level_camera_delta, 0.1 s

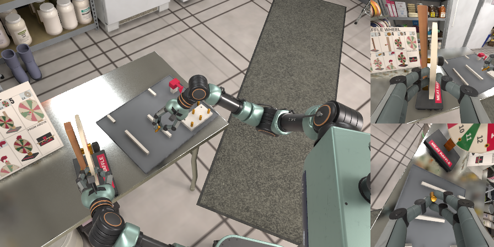R -23 971 670, -55 82 -16, -80 -46 38, 0, tips 0 -9 145, 12 12 147, -12 1 143. L -221 866 415, -36 39 84, 92 1 39, 7, tips 0 13 145, 12 -11 146, -12 -11 146. Base. Camera 1127, 6 81 58, 100 -8 0

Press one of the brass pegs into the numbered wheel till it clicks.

R471480460495496519501t500510496i500486494m500497499 L499490504490500496493t500487495i500508497m500509496
